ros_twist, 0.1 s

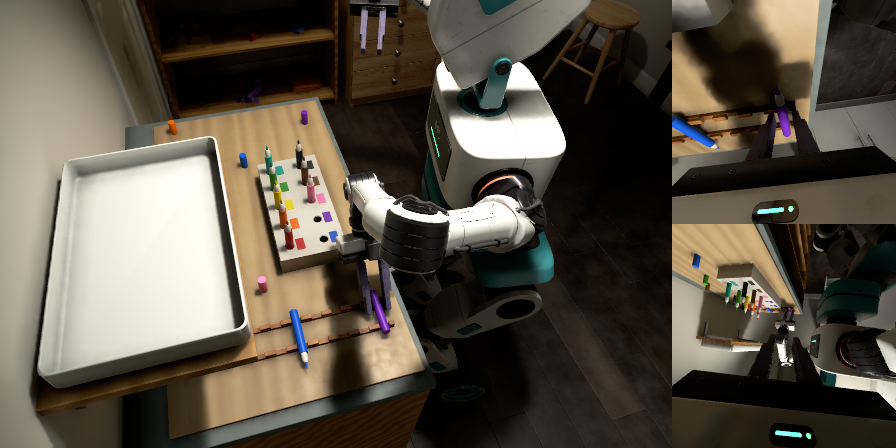R 260 -335 270, 12 92 -37, -99 13 0, 31. L 288 280 32, -13 53 -84, -97 -22 0, 31. Base. Camera 403 792 929, -3 -64 -77, -100 4 0

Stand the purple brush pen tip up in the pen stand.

right_twist: {linear: {x: 0.000, y: 0.000, z: 0.000}, angular: {x: 0.00, y: 0.00, z: 0.00}}
right_gripper: {position: 0.031}
left_twist: {linear: {x: 0.000, y: -0.007, z: -0.008}, angular: {x: 0.00, y: 0.00, z: 0.00}}
left_gripper: {position: 0.031}
cmd_vel: {linear: {x: 0.000, y: 0.000}, angular: {z: 0.00}}
